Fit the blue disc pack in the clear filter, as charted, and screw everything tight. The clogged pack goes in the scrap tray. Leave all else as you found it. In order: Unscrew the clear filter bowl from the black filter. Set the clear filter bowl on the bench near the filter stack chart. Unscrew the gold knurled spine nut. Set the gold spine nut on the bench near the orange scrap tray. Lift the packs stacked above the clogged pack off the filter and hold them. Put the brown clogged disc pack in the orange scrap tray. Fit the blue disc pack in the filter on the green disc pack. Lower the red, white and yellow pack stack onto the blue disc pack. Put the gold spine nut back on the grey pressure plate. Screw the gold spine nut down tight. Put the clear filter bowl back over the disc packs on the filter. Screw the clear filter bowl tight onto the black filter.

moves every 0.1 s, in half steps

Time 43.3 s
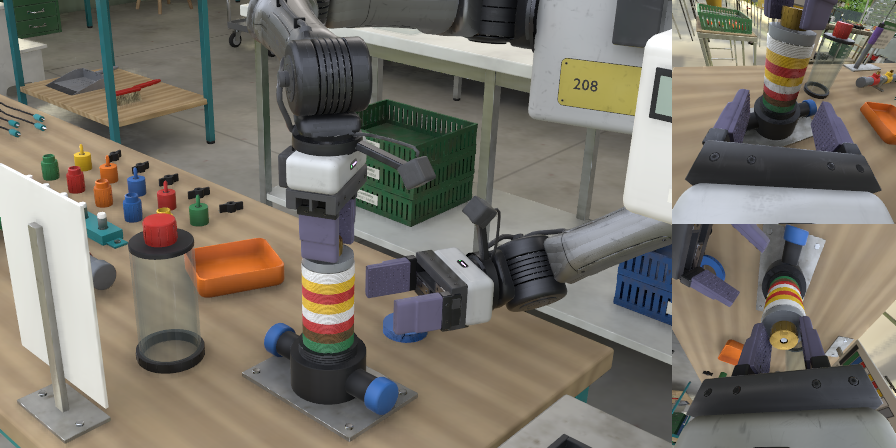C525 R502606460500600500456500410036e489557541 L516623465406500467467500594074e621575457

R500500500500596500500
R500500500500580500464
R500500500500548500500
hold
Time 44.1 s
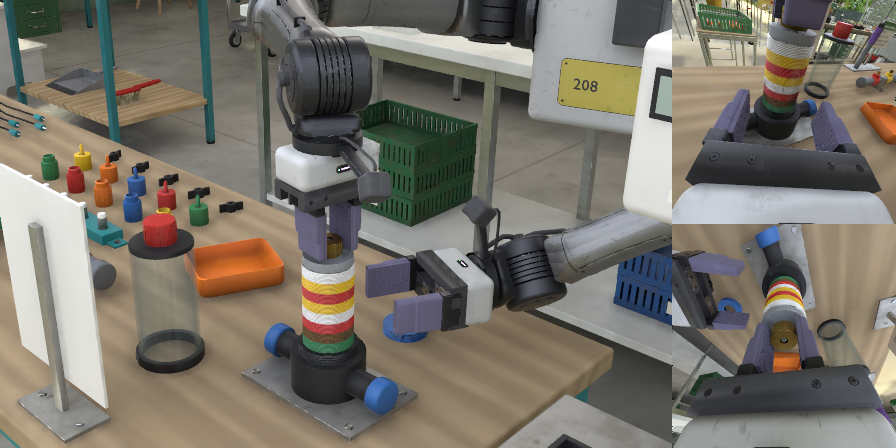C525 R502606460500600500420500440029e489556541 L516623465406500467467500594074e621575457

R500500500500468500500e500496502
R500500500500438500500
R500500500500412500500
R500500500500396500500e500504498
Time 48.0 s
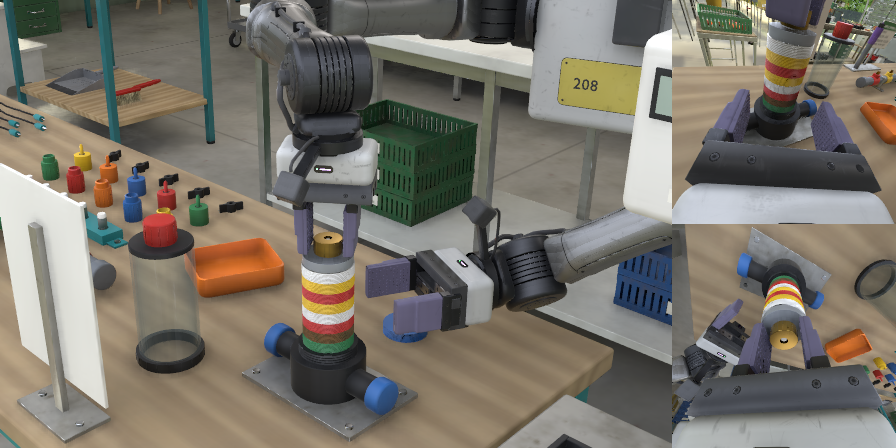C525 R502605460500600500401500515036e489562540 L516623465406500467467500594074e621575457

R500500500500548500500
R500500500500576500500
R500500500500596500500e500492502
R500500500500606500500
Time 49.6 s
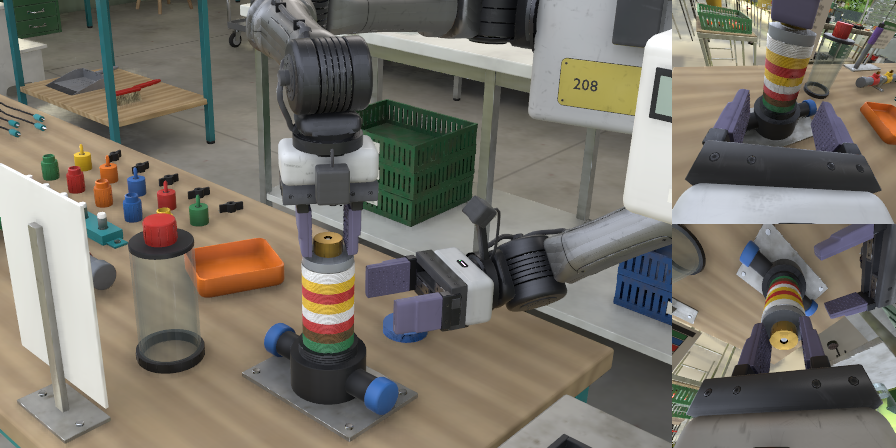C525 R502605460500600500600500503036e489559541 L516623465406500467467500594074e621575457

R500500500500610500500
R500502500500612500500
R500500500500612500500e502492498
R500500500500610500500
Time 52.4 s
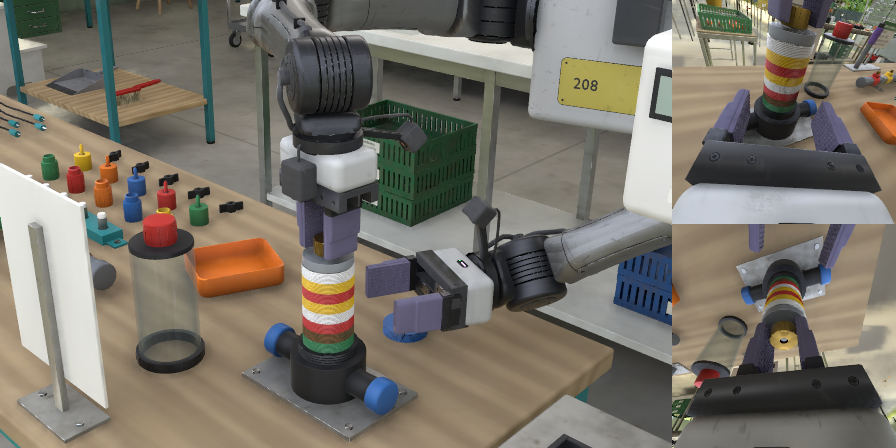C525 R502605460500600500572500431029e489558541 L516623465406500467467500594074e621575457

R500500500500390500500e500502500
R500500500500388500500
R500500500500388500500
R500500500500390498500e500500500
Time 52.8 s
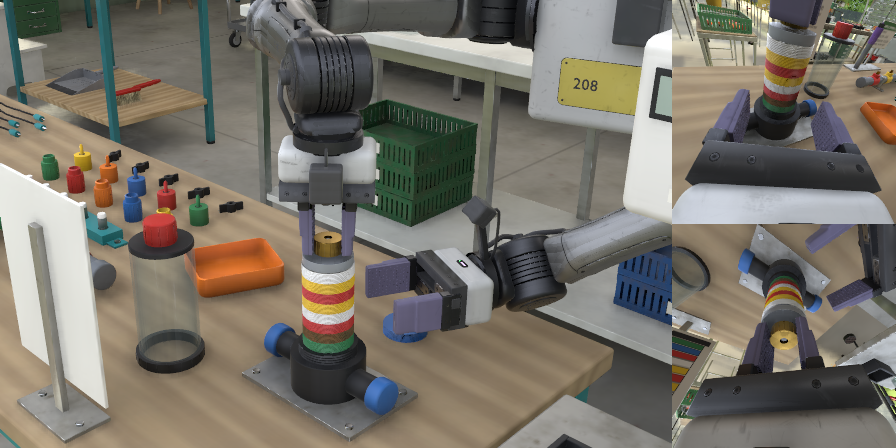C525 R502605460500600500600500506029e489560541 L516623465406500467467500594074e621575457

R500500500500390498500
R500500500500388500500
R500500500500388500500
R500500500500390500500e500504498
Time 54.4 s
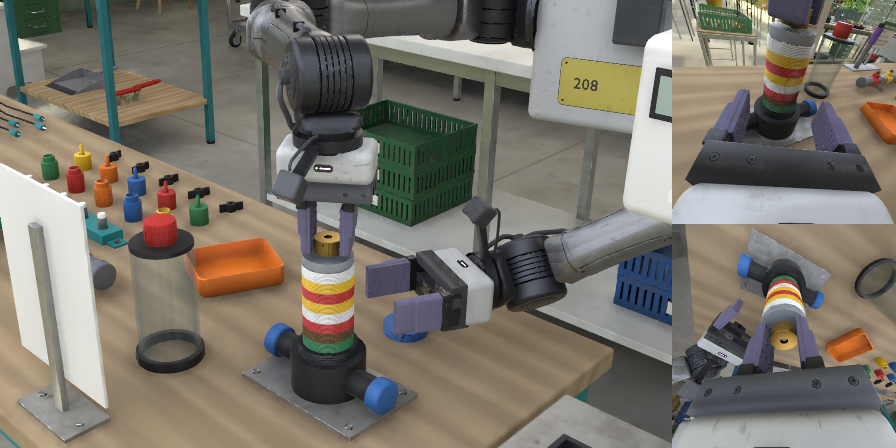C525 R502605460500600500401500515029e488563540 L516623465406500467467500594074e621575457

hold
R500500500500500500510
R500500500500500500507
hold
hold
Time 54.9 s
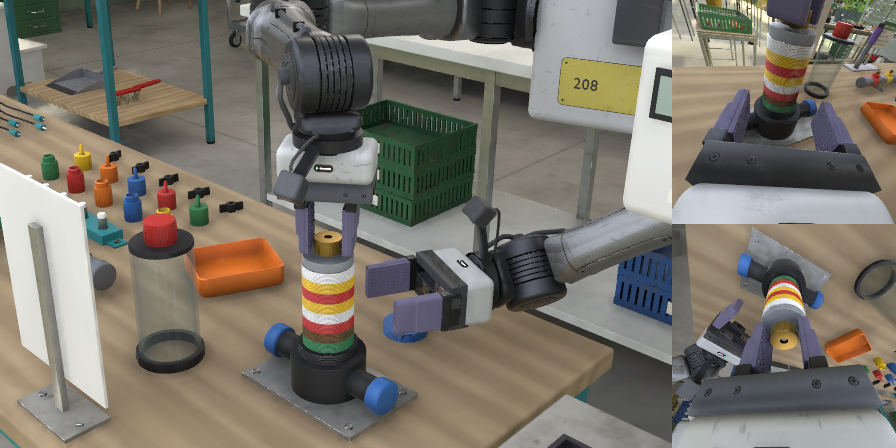C525 R502605460500600500401500515036e488563540 L516623465406500467467500594074e621575457

hold
hold
R500500500500506500500e500490502
R500500500500532500500
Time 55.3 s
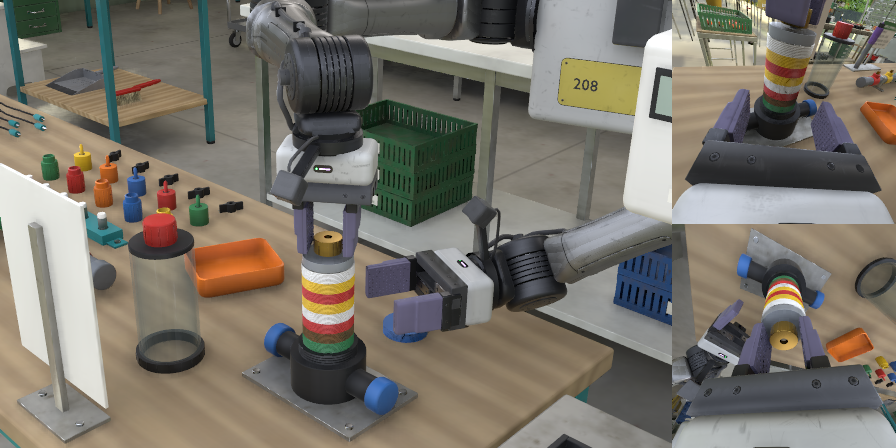C525 R502605460500600500402500519036e489562540 L516624465406500467467500594074e621575457

R500498500500562500500
R500498500500588500500
R500500500500602500500
R500500500500608500500e500496500
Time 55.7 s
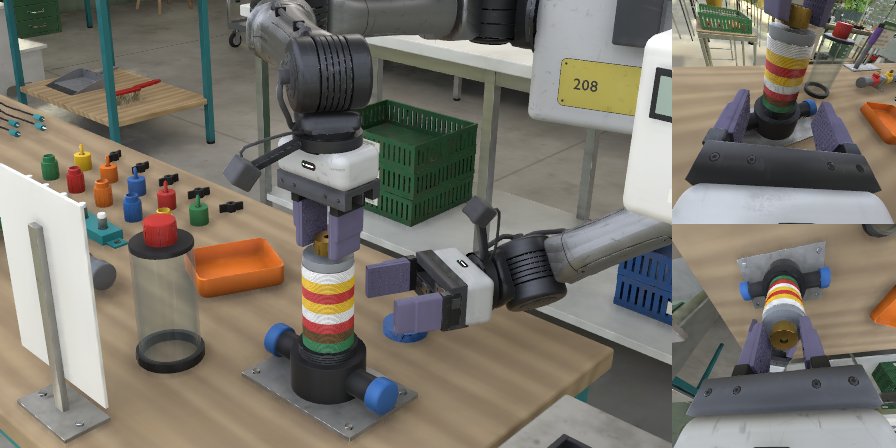C525 R502605460500600500435500576036e489562540 L516623465406500467467500594074e621575457

R500500500500610500500
R500500500500612500500e500490502
R500502502500612500500
R500498500500610500500
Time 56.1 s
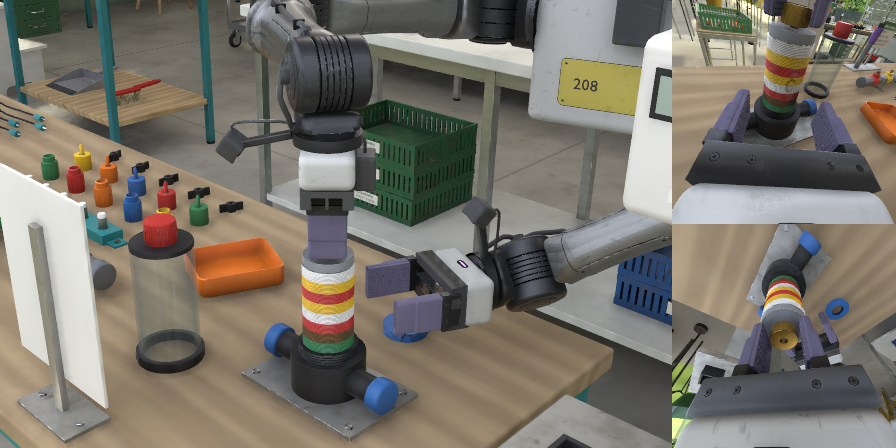C525 R502605460500600500511500599036e488560541 L516623465406500467467500594074e621575457

R500500500500610500500
R500500500500610500500e500496500
R500500500500610500500
R500500500500610500500e502490498
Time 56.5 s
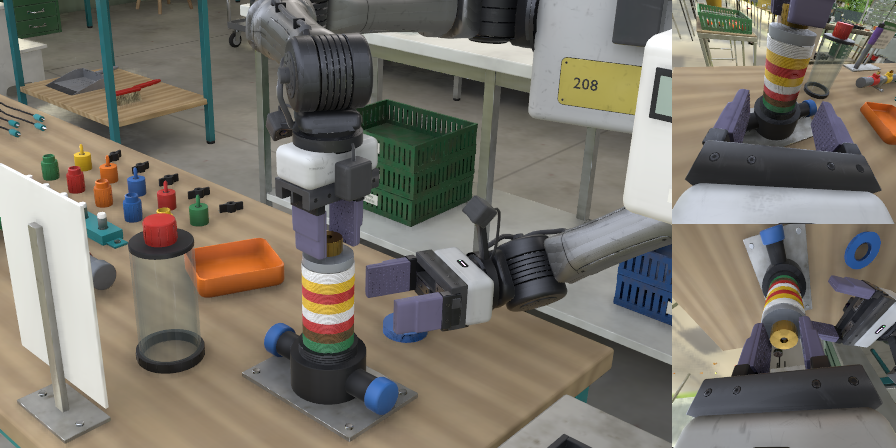C525 R502605460500600500580500560036e488560541 L516623465406500467467500594074e621575457

R500502500500610500500
R500498500500610500500
R500498500500610500500
R500500500500612500500e502492498
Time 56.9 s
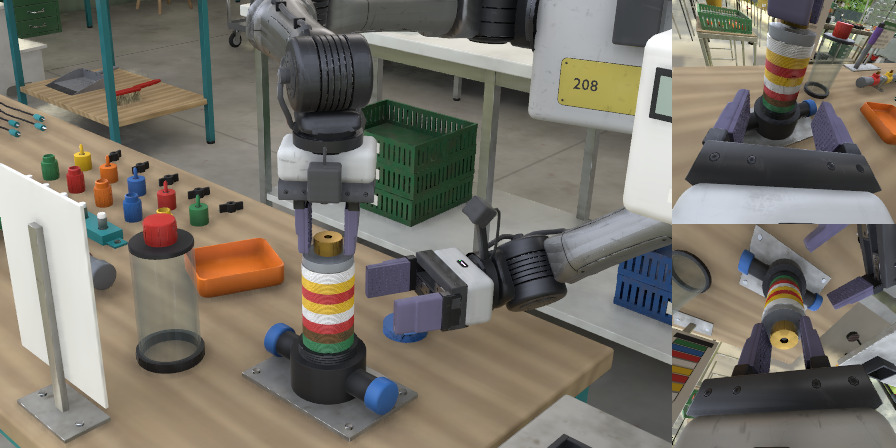C525 R502605460500600500598500482036e489560541 L516623465406500467467500594074e621575457

R500500500500612500500
R500500500500610500500
R500500500500610498500e500494500
R500500500500610500500
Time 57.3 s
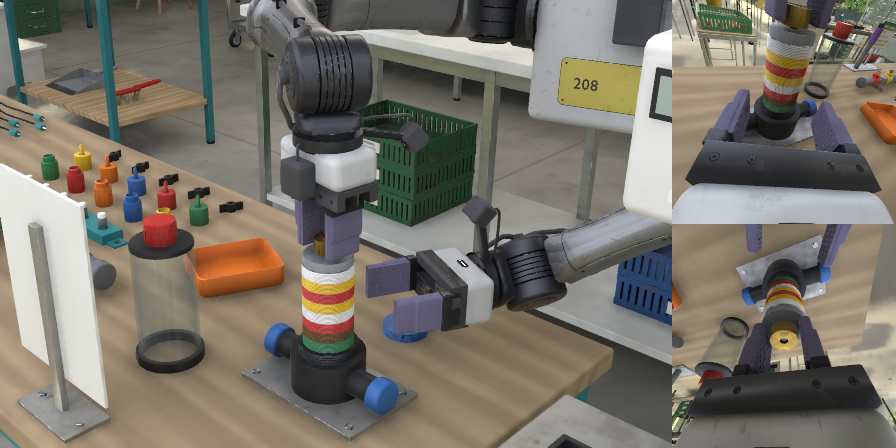C525 R502605460500600500554500416036e489558541 L516623465406500467467500594074e621575457

R500500500500610500500
R500502500500610500500e500496502
R500500500500610500500
R500498500500610500500e502488500
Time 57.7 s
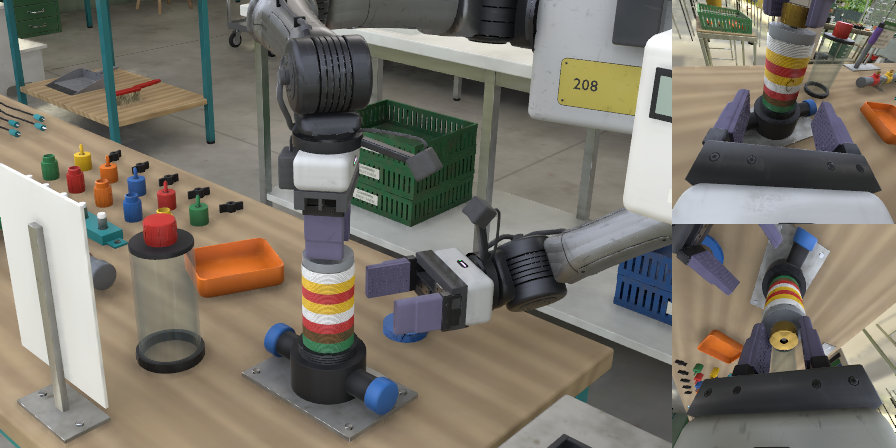C525 R502605460500600500475500403036e489557541 L516623465406500467467500594074e621575457

R500498500500608500500
R500500500500598500500
R500502500500580500464
R500500500500546500500
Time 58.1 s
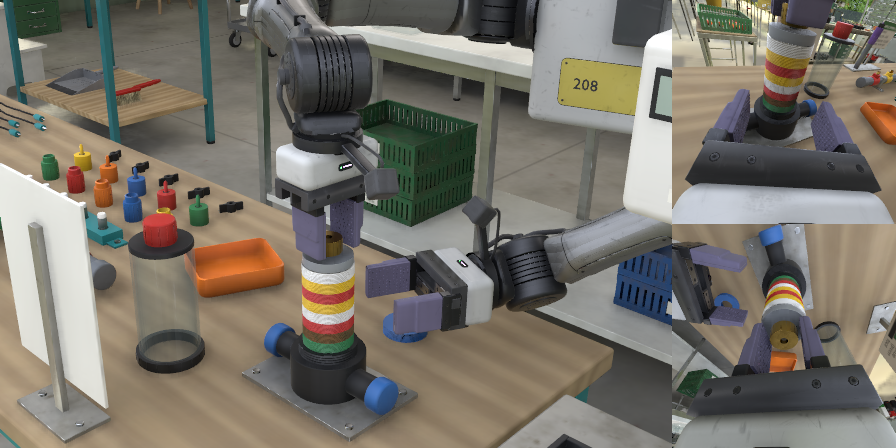C525 R502605460500600500422500438036e489556541 L516623465406500467467500594074e621575457

R500500500500516500500
hold
R500500500500500500500
hold
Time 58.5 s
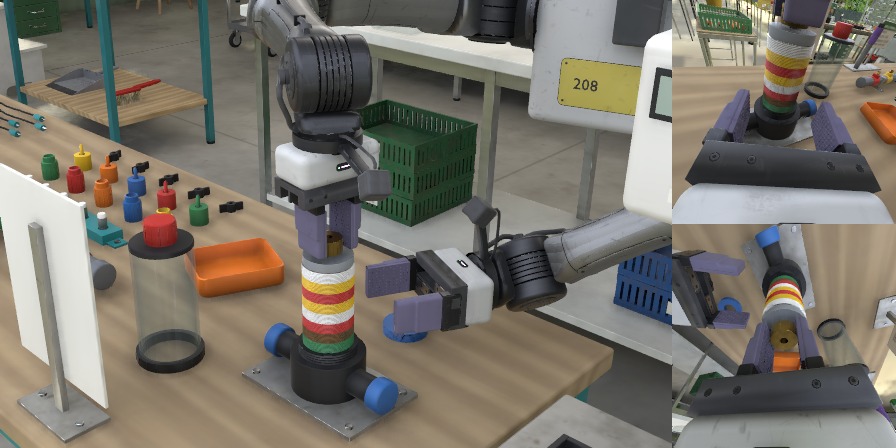C525 R502605460500600500420500440029e489556541 L516623465406500467467500594074e621575457

R500500500500494500500
R500500500500468500500
R500500500500438500500e500496502
R500500500500412500500
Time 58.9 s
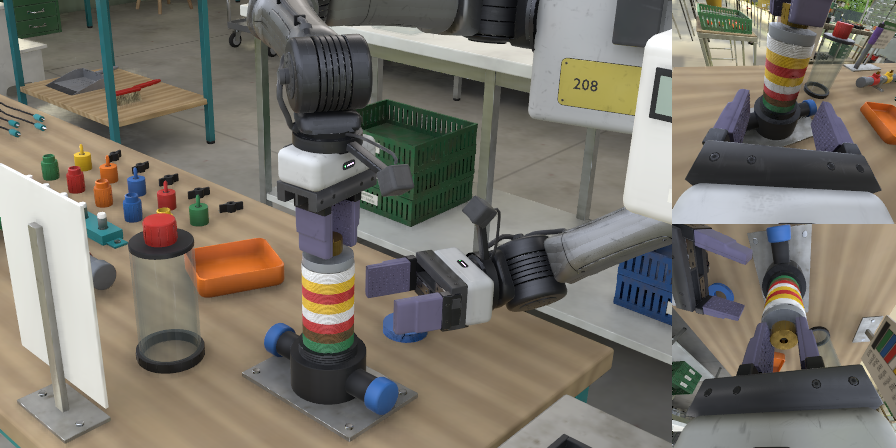C525 R502605460500600500442500418029e489556541 L516623465406500467467500594074e621575457

R500500500500396500500
R500500500500392500500
R500500500500390500500e500502500
R500500500500390500500
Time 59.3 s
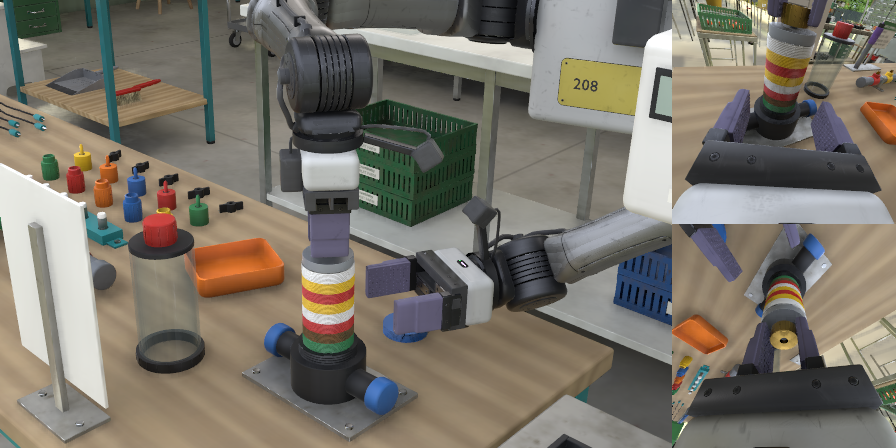C525 R502605460500600500519500402029e489557541 L516623465406500467467500594074e621575457

R500500500500390500500
R500500500500390500500
R500500500500388500500e500500500
R500500500500388500500
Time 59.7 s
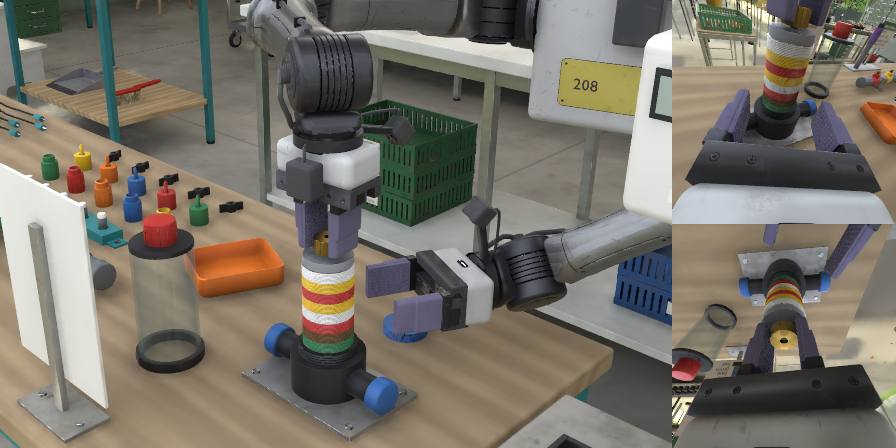C525 R502605460500600500585500447029e489558541 L516623465406500467467500594074e621575457

R500500500500390500500
R500500500500390498500
R500500500500388500500e500504498
R500500500500388500500
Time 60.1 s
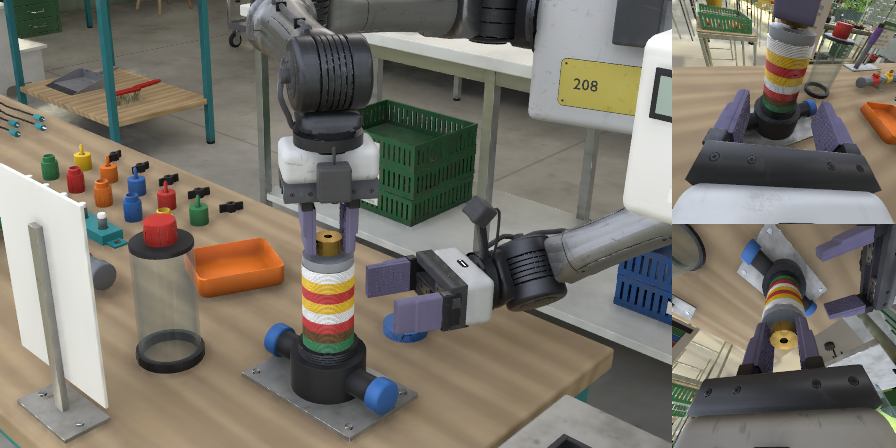C525 R502605460500600500596500526029e489560541 L516623465406500467467500594074e621575457

R500500500500390498500e500498500
R500500500500390500500
R500500500500390500500
R500500500500390500500
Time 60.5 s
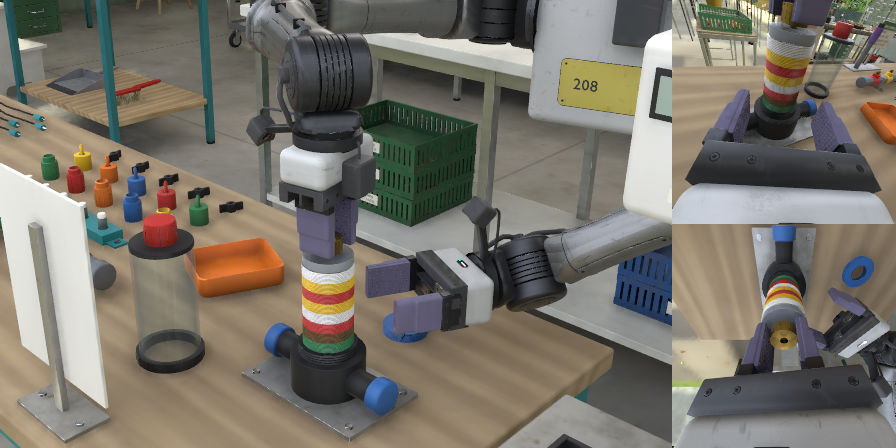C525 R502605460500600500547500588029e489560541 L516623465406500467467500594074e621575457

R500500500500390500500e500502500
R500500500500388500500
R500500500500388500500
R500500500500390500500e500500500
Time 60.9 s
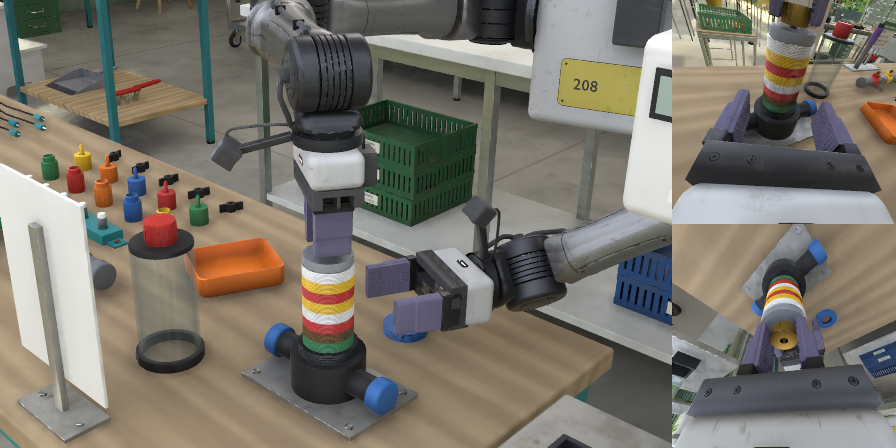C525 R502605460500600500467500594029e488561541 L516623465406500467467500594074e621575457

R500500500500390500500
R500500500500388500500
R500500500500392500500
R500500500500404500500e500500500
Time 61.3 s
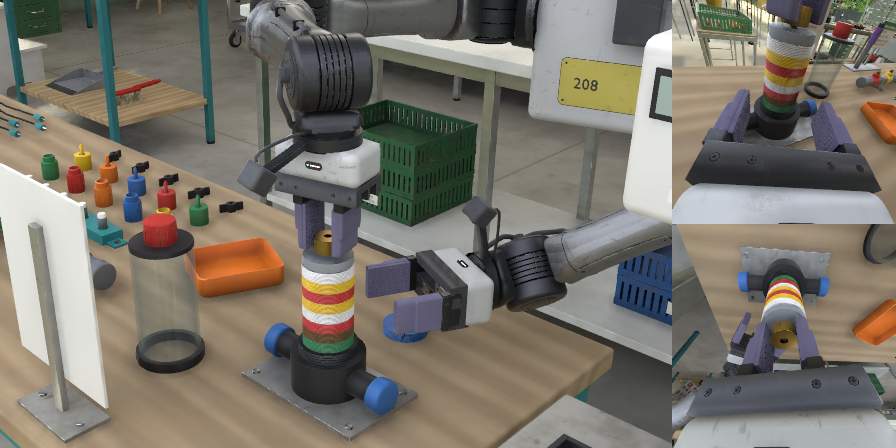C525 R502605460500600500409500542029e488562541 L516623465406500467467500594074e621575457

R500500500500420500500
R500500500500452500500
hold
hold
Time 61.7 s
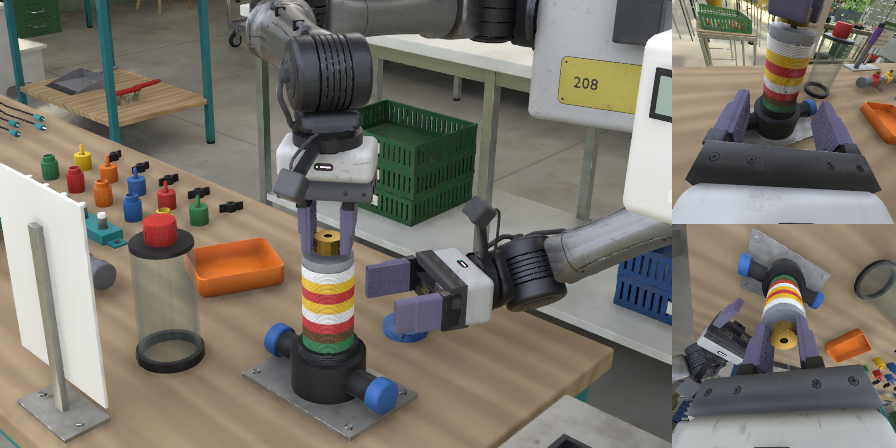C525 R502605460500600500401500514029e488562541 L516623465406500467467500594074e621575457

hold
R500500500500500500510
R500500500500500500507
hold
hold
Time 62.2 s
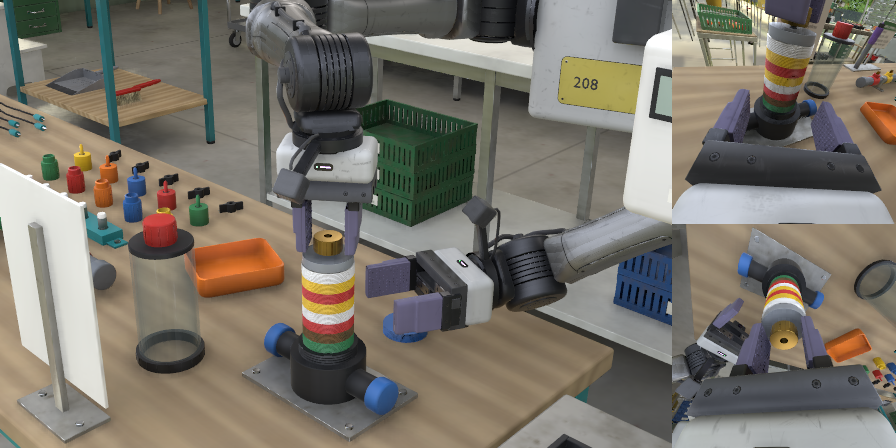C525 R502605460500600500401500514039e488562541 L516623465406500467467500594074e621575457

R500500500500518500500
R500500500500548500500
R500500500500576500500e500492502
R500500500500596500500
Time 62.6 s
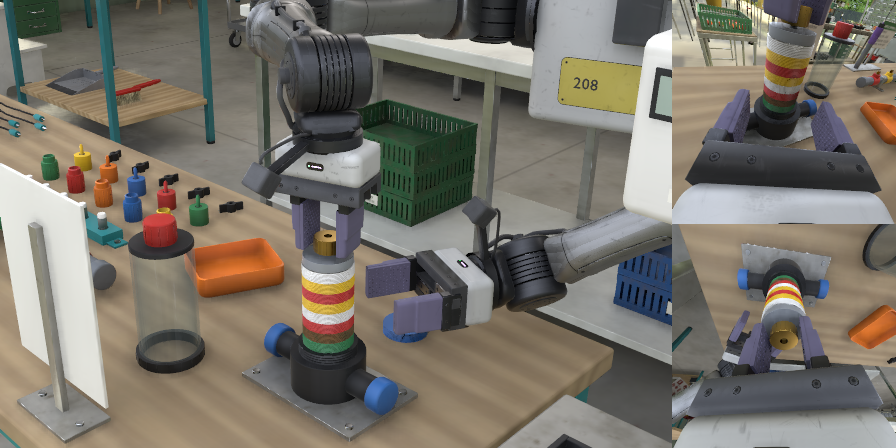C525 R502605460500600500415500553036e488562541 L516624465406500467467500594074e621575457

R500498500500606500500
R500500500500610500500
R500500500500612500500e500492502
R500500500500612500500
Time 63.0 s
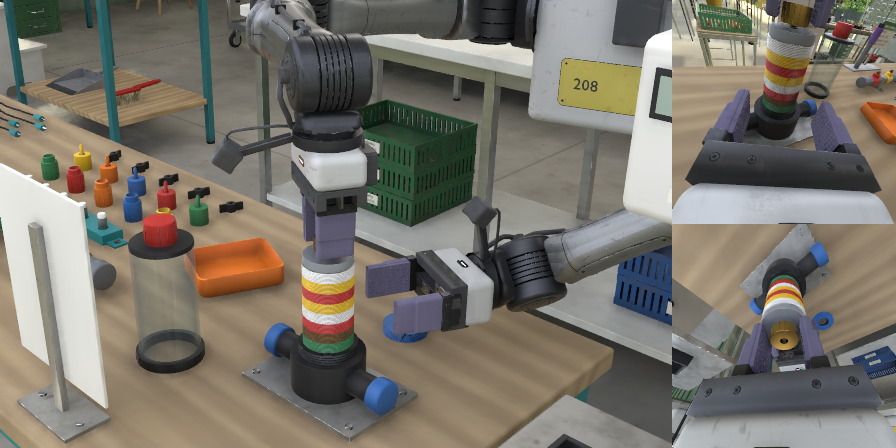C525 R502605460500600500481500598036e488561541 L516624465406500467467500594074e621575457

R500498500500610500500
R500500500502610500500
R500500500502610500500e502492500
R500500500500610500500
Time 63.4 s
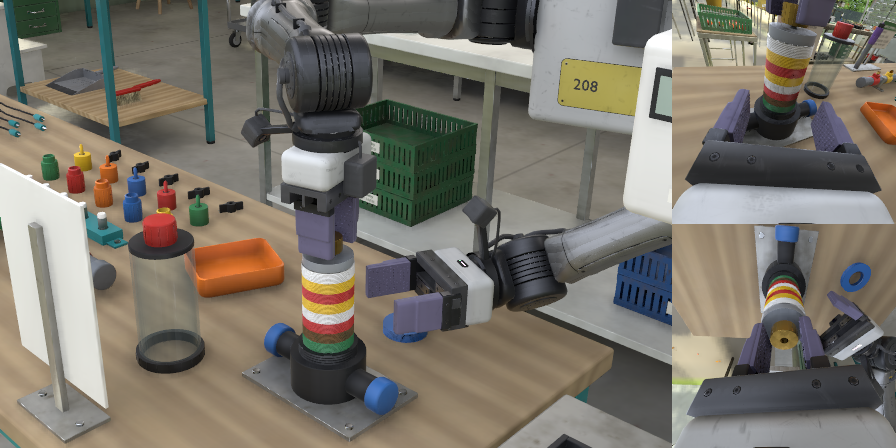C525 R502605460500600500558500581036e489560540 L516623465406500467467500594074e621575457

R500500500500610500500
R500502502500610500500
R500500500500610500500e500490502
R500500500500612500500
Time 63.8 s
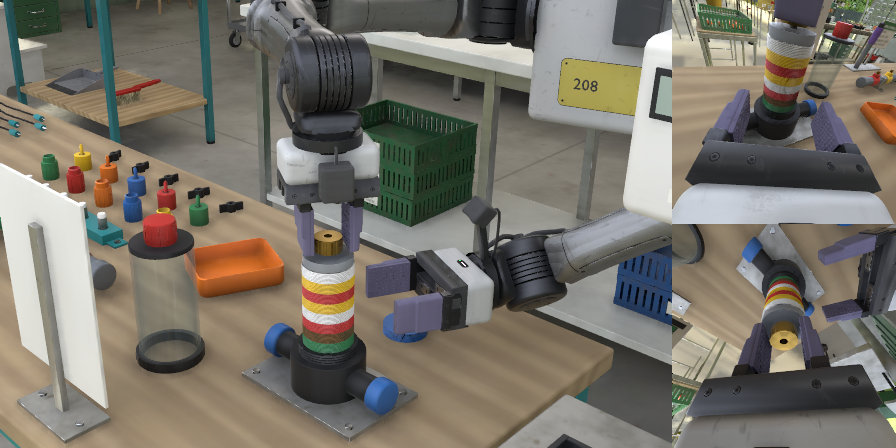C525 R502605460500600500599500513036e489559541 L516623465406500467467500594074e621575457

R500498500500612500500
R500500500500610500500
R500500500500610500500e500492502
R500500500500610500500
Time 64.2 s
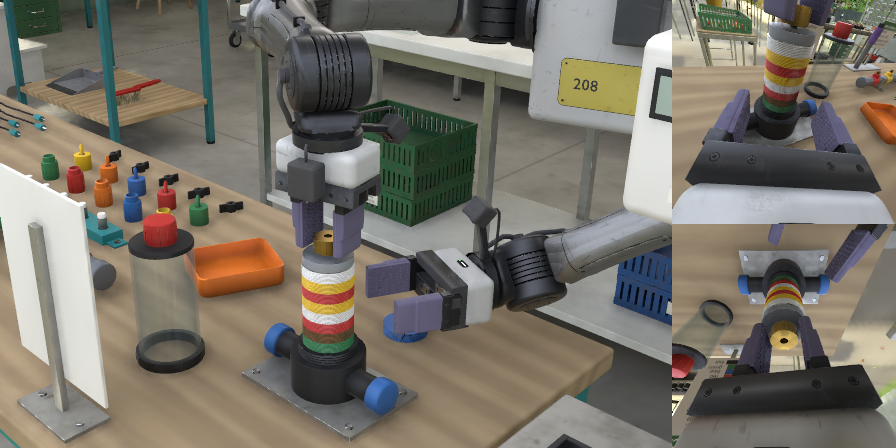C525 R502605460500600500577500436036e489558541 L516623465406500467467500594074e621575457

R500500500500610500500
R500500500500610500500e500494502
R500500500500610500500
R500500500500610500500
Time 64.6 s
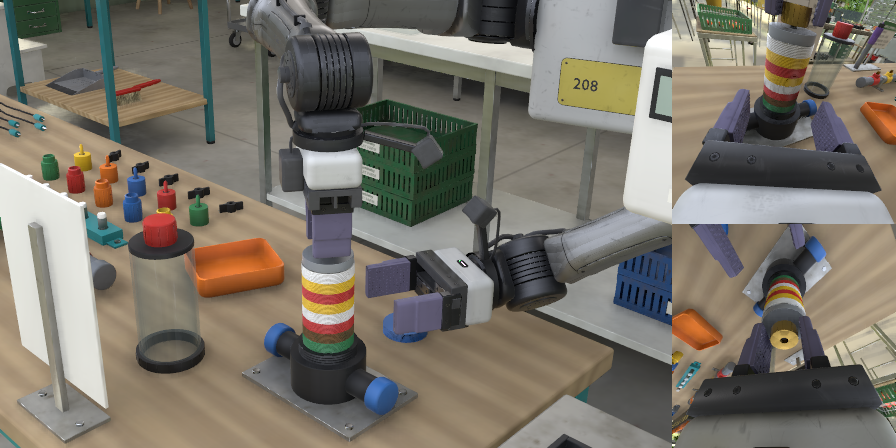C525 R502605460500600500506500400036e489557541 L516623465406500467467500594074e621575457

R500500500500612500500e502492498
R500500500500612500500
R500498500500604500500
R500500500500590500500e502492500
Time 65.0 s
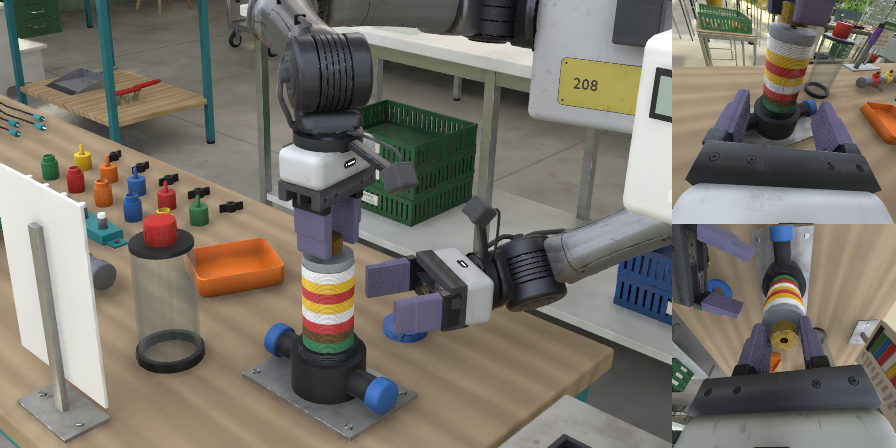C525 R502605460500600500433500425036e489556541 L516623465406500467467500594074e621575457

R500500500500562500464
R500500500500528500500
R500500500500508500500
hold
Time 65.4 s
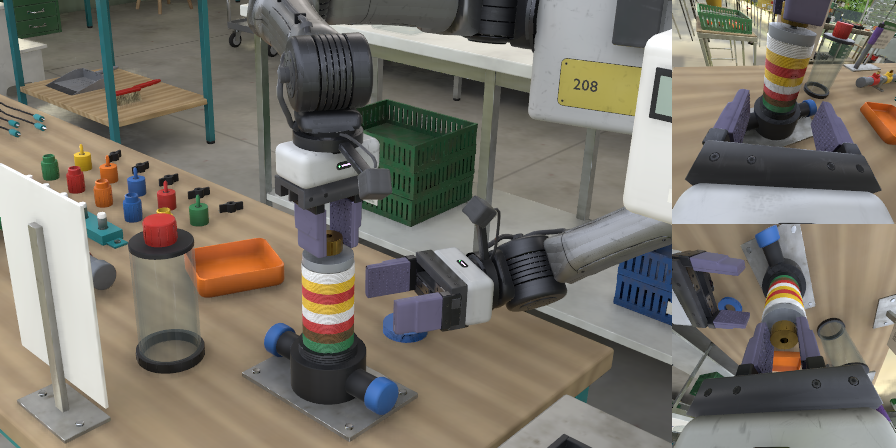C525 R502605460500600500420500441029e489555541 L516623465406500467467500594074e621575457

hold
hold
R500500500500482500500
R500500500500452500500
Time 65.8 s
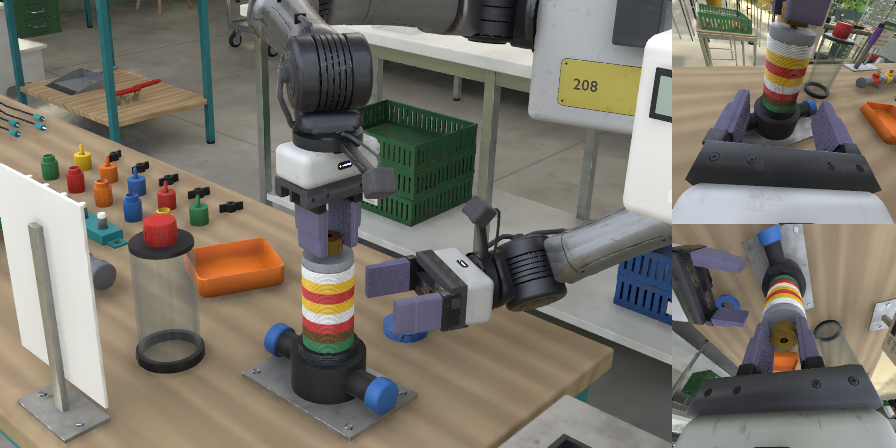C525 R502605460500600500426500433029e489555541 L516623465406500467467500594074e621575457

R500500500500424500500
R500500500500404500500e498504502
R500500500500394500500
R500500500500392500500
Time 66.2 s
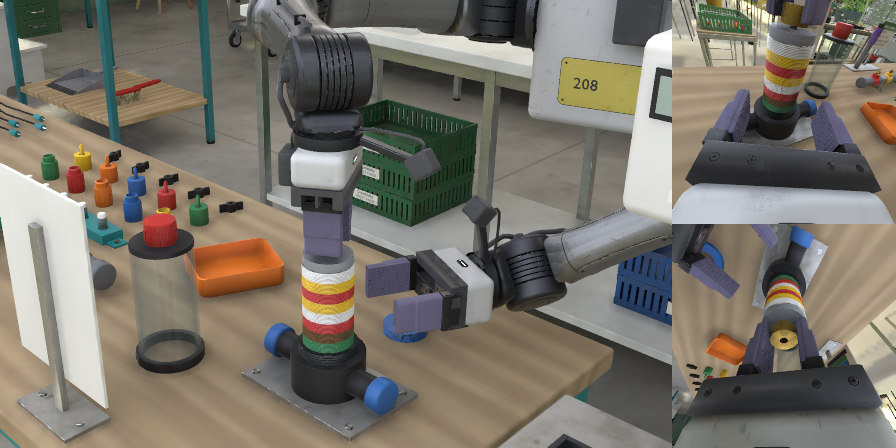C525 R502605460500600500488500401029e489557541 L516623465406500467467500594074e621575457

R500500500500392500500e500506498
R500500500500392500500
R500500500500392500500e500502500
R500500500500390500500
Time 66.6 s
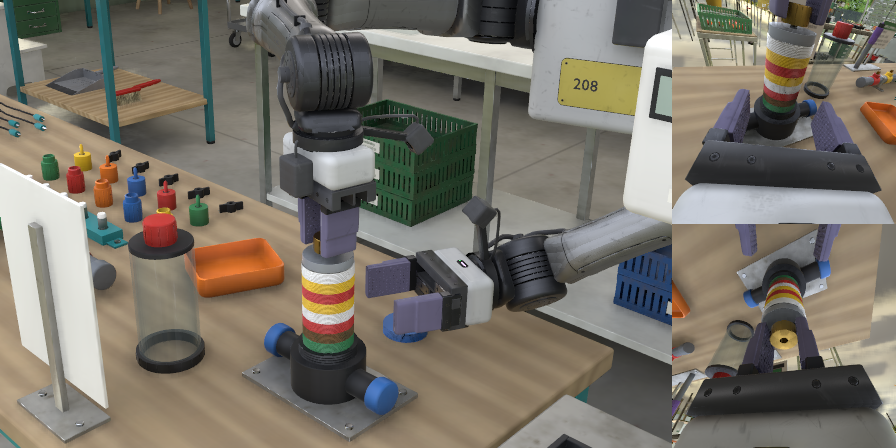C525 R502605460500600500563500422029e489558541 L516623465406500467467500594074e621575457

R500500500500390500500
R500500500500390500500e500504498
R500500500500392500500
R500500500500392500500
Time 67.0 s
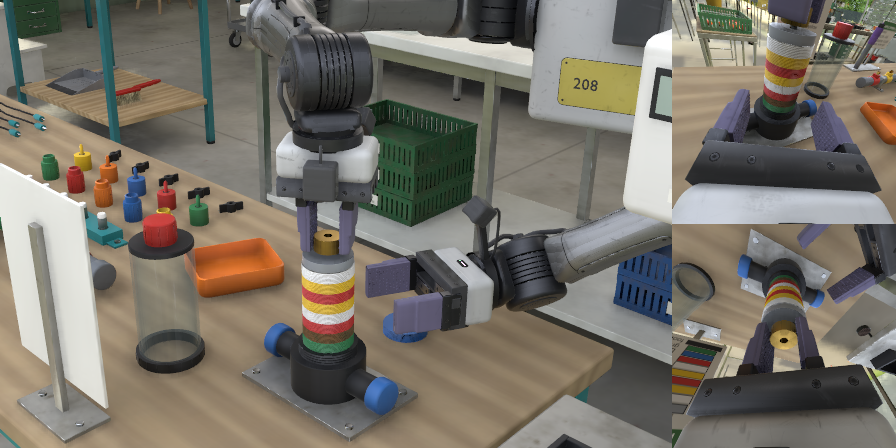C525 R502605460500600500600500492029e489559541 L516623465406500467467500594074e621575457

R500500500500390500500e500502500
R500500500500390500500
R500500500500392500500
R500500500500392500500e500502500
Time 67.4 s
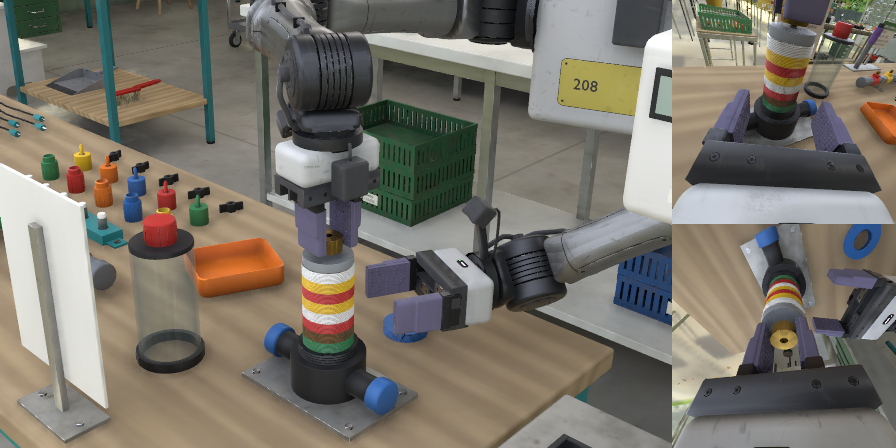C525 R502605460500600500575500566029e489560541 L516623465406500467467500594074e621575457

R500500500500390500500
R500500500500390500500
R500500500500392500500e500502500
R500500500500392500500
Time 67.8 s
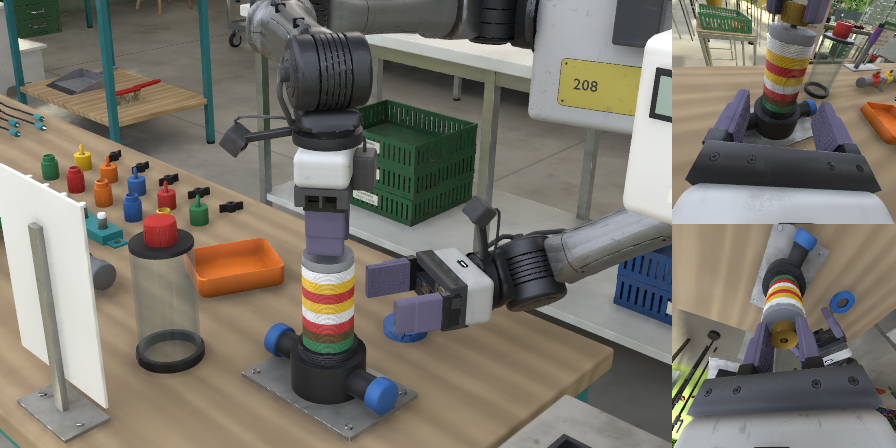C525 R502605460500600500504500600029e489561541 L516623465406500467467500594074e621575457

R500500500500398500500
R500500500500410500500
R500498500500436500500e500498500
R500494500500470500500
